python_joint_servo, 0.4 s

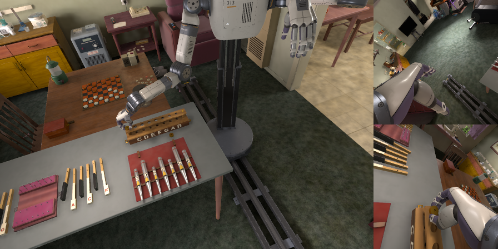R joints 22 14 42 69 -35 -74 60, 437 -646 911, 1 1 -100, -18 -98 -1, 18, tips 16 31 123, 24 65 125, 6 63 124, -9 41 57, -21 41 52. L joints 105 30 -72 97 72 -98 63, 573 89 1416, 0 0 -100, -100 0 0, 96, tips 15 12 123, 21 -106 124, 4 -106 125, -13 -107 122, -28 -104 102. Torso joints 897. Base. Camera 1266 -224 1816, -67 -7 -74, 1 100 -10
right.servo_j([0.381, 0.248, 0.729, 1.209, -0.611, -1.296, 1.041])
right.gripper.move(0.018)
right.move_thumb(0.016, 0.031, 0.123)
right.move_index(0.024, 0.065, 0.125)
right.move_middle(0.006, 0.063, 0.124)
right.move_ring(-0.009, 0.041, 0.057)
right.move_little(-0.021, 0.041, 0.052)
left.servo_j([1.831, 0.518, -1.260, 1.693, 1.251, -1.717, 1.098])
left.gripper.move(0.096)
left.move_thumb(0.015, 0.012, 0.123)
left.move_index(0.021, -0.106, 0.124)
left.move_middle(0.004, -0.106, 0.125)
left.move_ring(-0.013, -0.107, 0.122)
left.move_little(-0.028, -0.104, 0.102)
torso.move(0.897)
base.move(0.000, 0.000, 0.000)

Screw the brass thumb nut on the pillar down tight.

right.servo_j([0.583, 0.281, 0.768, 0.936, -0.864, -1.482, 1.510])
right.gripper.move(0.021)
right.move_thumb(0.016, 0.028, 0.123)
right.move_index(0.024, 0.068, 0.125)
right.move_middle(0.007, 0.066, 0.125)
right.move_ring(-0.009, 0.041, 0.058)
right.move_little(-0.021, 0.041, 0.053)
left.servo_j([1.832, 0.522, -1.258, 1.697, 1.252, -1.717, 1.099])
